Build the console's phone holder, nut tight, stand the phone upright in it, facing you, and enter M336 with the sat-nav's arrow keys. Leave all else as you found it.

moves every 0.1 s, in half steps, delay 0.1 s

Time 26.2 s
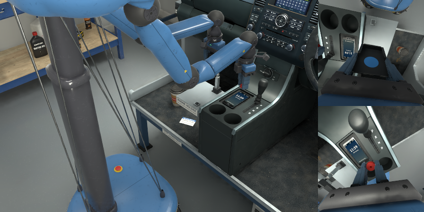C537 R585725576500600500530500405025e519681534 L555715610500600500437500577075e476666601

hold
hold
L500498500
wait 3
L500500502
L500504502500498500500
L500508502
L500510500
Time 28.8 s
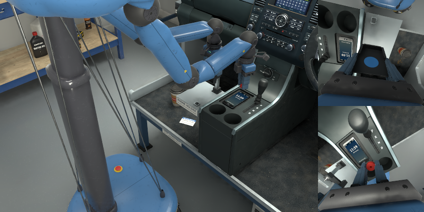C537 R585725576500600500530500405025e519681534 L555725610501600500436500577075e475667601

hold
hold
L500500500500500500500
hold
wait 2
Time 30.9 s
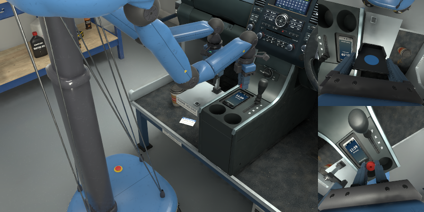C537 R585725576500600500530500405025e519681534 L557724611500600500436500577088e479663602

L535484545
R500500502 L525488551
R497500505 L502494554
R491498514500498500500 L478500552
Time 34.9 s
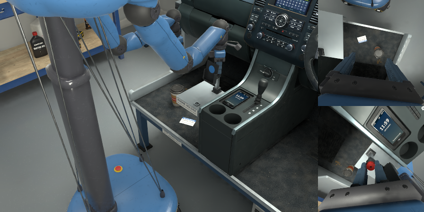C537 R562729616500600500487500401025e514675552 L510729653500600500436500577088e443684612

R498502500500610500500
R498502500500610500500
R499502498500610500500
R499502498500610500500
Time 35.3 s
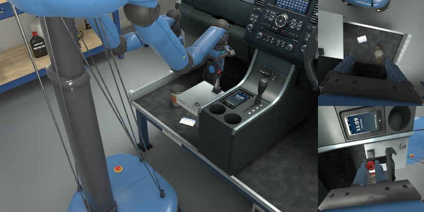C537 R562729616500600500418500442025e514675553 L510729653500600500436500577088e443684612

R499502498500610500500
R499502498500610500500
R497502497500610500500
R497502497500610500500
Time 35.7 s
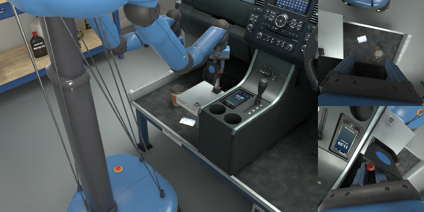C537 R562729616500600500402500521025e514675552 L510729653500600500436500577088e443684612

R496502499498610500500
R496502499498610500500
R497502497500608500500
R497502497500608500500
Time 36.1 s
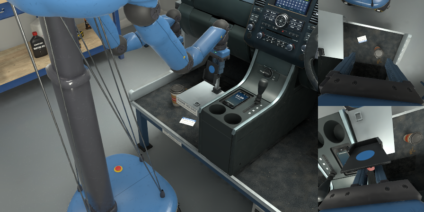C537 R562729616500600500459500591025e514675552 L510729653500600500436500577088e443684612

R496502499500610500500
R496502499500610500500
R496502499500610502500
R496502499500610502500
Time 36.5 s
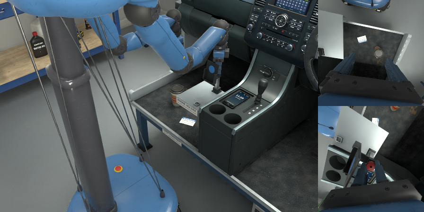C537 R562729616500600500540500592025e514675552 L510729653500600500436500577088e443684612

R496502499500610500500
R496502499500608500500
R496502499500608500500
R496502499500610500500
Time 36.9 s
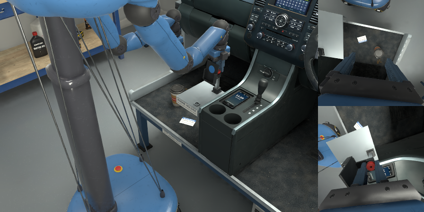C537 R562729616500600500590500543025e514675552 L510729653500600500436500577088e443684612

R496502501500606500510
R496502501500590500505
R498502500500566500500
R498502500500536500500
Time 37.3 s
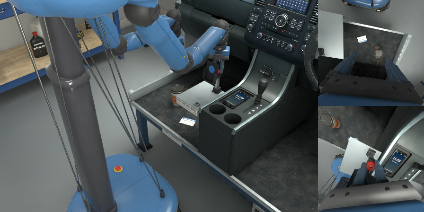C537 R562729616500600500596500472032e514675552 L510729653500600500436500577088e443684612

R500498500500512500500
R500498500
hold
hold
hold
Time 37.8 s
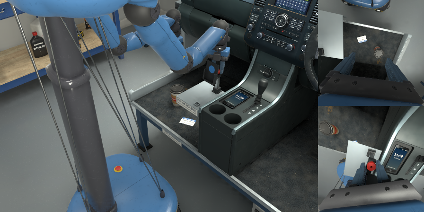C537 R562730616500600500593500463030e514675552 L510729653500600500436500577088e443684612

R500498502500484500500
R500498502500464500500
R500498500500434500500
R500498498500406500500
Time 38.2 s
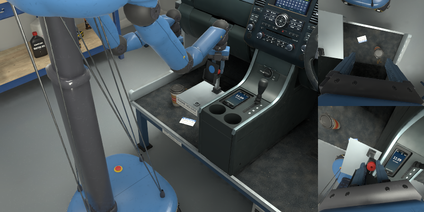C537 R562729616500600499600500490030e514675553 L510729653500600500436500577088e443684612

R500500500500394500500
R500500500500392500500
R500498500500392500500
R500498500500392502500
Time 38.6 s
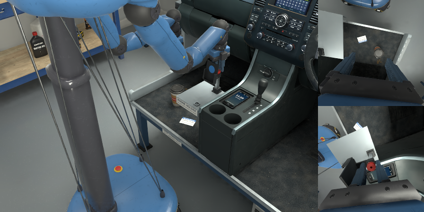C537 R562729616500600500582500558030e514675552 L510729653500600500436500577088e443684612

R500500500500392502500
R500500500500392500500
R498500500500392500500
R498500500500392500500
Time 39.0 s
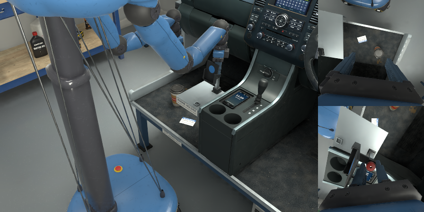C537 R562729616500600499503501600030e514675553 L510729653500600500436500577088e443684612

R500500498500390500500
R500498498500390502500
R500498500500392502500
R500500500500392500500
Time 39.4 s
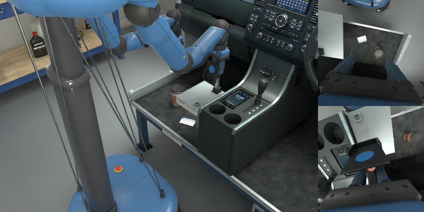C537 R562729616500600499435500576030e514675552 L510729653500600500436500577088e443684612

R500500500500392500500
R500500500500392500500
R500500500500392500500
R498500500500392500500
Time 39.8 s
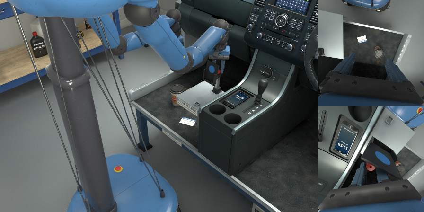C537 R562729616500600499400500494030e514675552 L510729653500600500436500577088e443684612

R498498500500392500500
R500498500500392500500
R500500500500392500500
R500500500500390502500
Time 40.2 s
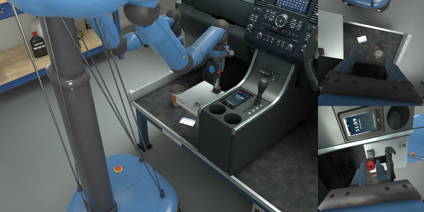C537 R562729616500600500437500422030e514675552 L510729653500600500436500577088e443684612

R500500500500390502500
R500498500500392500500
R500498500500392500500
R500500500500396500500
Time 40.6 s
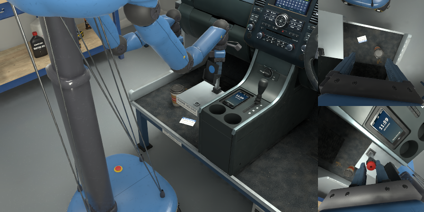C537 R562729616500600499505499400030e514675553 L510729653500600500436500577088e443684612

R500500500500412500500
R500500500500434500500
R500498500500464500500
hold
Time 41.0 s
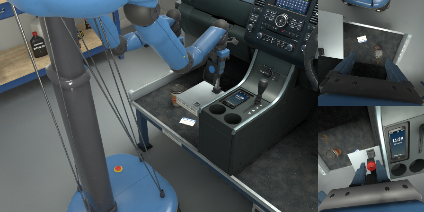C537 R562729616500600499560499420030e514675553 L510729653500600500436500577088e443684612

hold
hold
R500500498502516500470
R500500498500536500500
R498500500500566500500
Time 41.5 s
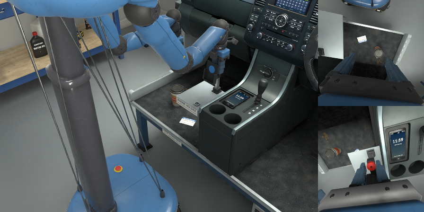C537 R562729616500600500558500418030e514675552 L510729653500600500436500577088e443684612

R498500501500594500500
R500500500500606500500
R500500500500608500500
R500500500500608500500
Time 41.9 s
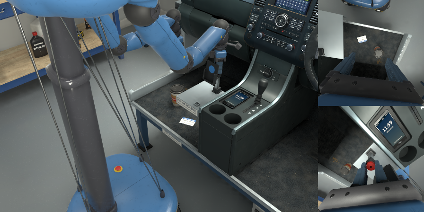C537 R562729616500600500487500401025e514675552 L510729653500600500436500577088e443684612

R498500500500608500500
R498500500500610500500
R498500500498610500500
R498500500498608500500
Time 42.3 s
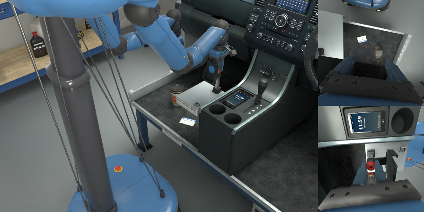C537 R562729616500600500424500435025e514675552 L510729653500600500436500577088e443684612

R498500500500608500500
R498500500500608500500
R498500500500608500500
R498498500500610500500
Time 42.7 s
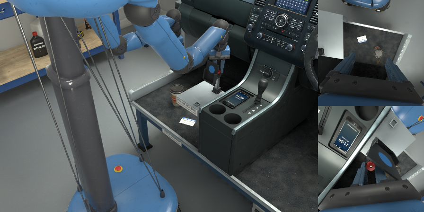C537 R562729616500600500402500522025e514675552 L510729653500600500436500577088e443684612

R498498500500608500500
R498498500500608500500
R498498500500608500500
R498498500498610500500
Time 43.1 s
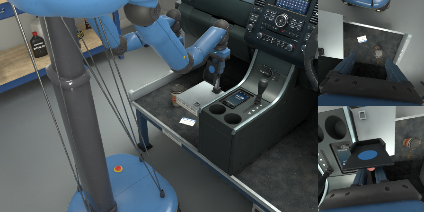C537 R562729616500600500441500581025e514675552 L510729653499600500436500577088e443684612

R498498500498610500500
R498498500500608500500
R498498500500608500500
R498498500498608500500
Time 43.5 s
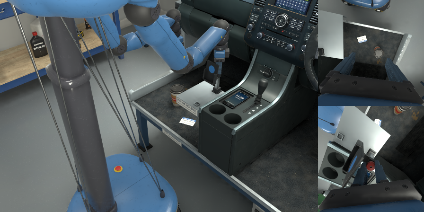C537 R562729616500600500530500595025e514675552 L510729653499600500436500577088e443684612

R498498501498608500500
R498498501500608500500
R498498500500610500500
R498498500500610500500
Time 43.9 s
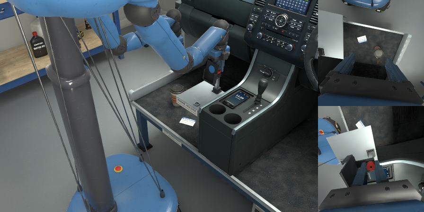C537 R562729616500600500591500542025e514675552 L510729653500600500436500577088e443684612

R498498501500604500510
R498498501500588500505
R498498501500566500500
R500498500500536500500
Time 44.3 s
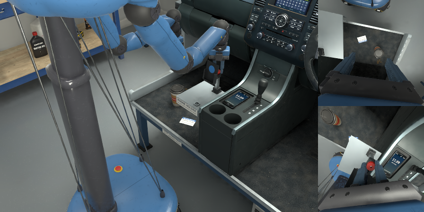C537 R562729616500600500597500477027e514675552 L510729653500600500436500577088e443684612

hold
R500500500
hold
hold
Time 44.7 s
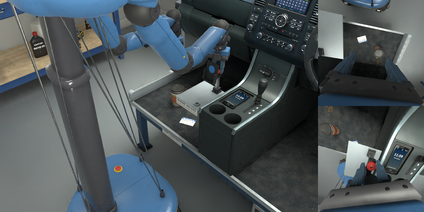C537 R562729616500600500593500462030e514675552 L510729653500600500436500577088e443684612

hold
R500500500500484500500
R500500500500464500500
R500500498500434500500
R500500498500406500500
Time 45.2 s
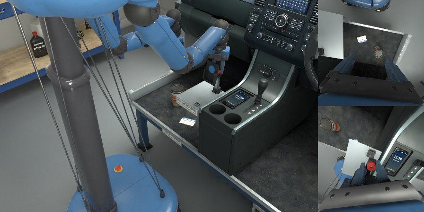C537 R562729616500600500598500481030e514675552 L510729653500600500436500577088e443684612

R500500500500394500500
R500500500500392500500
R500498500500392500500
R498498500500392500500
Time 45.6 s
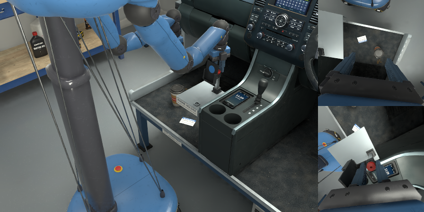C537 R562730616500600499587500549030e514675552 L510729653500600500436500577088e443684612

R498500500500392500500
R500500500500390502500
R500500500500390502500
R500500500500392500500
